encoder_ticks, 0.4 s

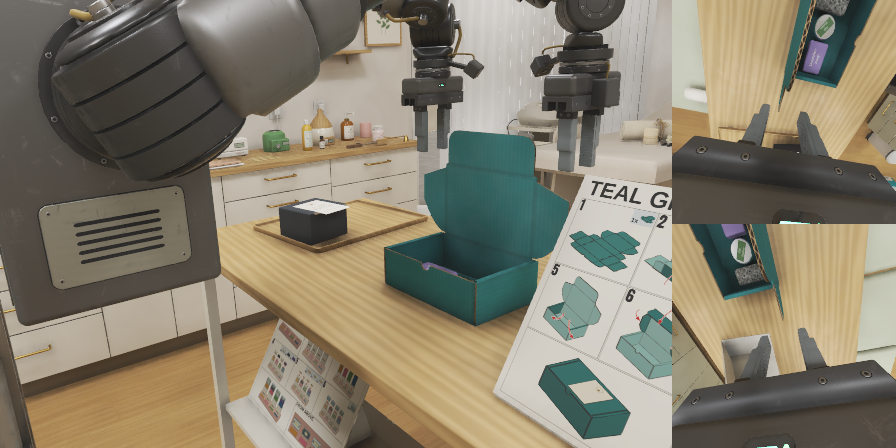R joints 118 4 -137 55 -69 48 -132, 665 -200 1130, 0 0 -100, 100 0 0, 39. L joints 116 -10 -140 44 -69 55 -127, 662 95 1130, 0 0 -100, -100 0 0, 39. Torso joints 779. Base. Camera -37 -651 1271, 52 81 -28, 83 -55 -5
3391,2097,492,2671,1260,2591,541,39,3367,1938,460,2554,1261,2679,600,39,779,0,0,2048

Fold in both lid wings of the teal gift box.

3355,2100,524,2696,1280,2537,582,31,3316,1971,520,2596,1284,2576,636,27,779,0,0,2048
